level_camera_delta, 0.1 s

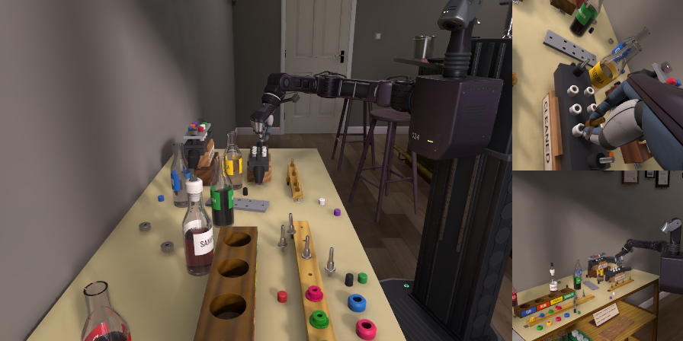R 22 320 1159, 0 100 -1, -66 0 -75, 3, tips 13 28 104, 13 49 106, 5 38 53, -9 35 47, -18 35 43. Base. Camera 1245, 0 35 94, 100 1 0

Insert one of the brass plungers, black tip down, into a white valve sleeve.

R500500500500500501497t502517494i503483493m500500500r500500500l500500500 B500500500
